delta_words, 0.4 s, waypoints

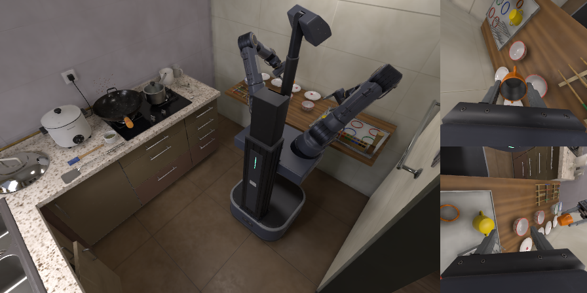R 650 886 1209, -49 74 47, -51 -68 53, 72. L 458 863 1482, 67 71 -24, -74 65 -17, 54. Base. Camera 1782, -2 72 70, 100 3 0

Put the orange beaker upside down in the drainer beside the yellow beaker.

R left 11 up 35 away 16 tipaway 17 tipleft 17 L right 42 up 10 near 70 tipnear 2 cw 14 tipright 22 close 5 B500500500
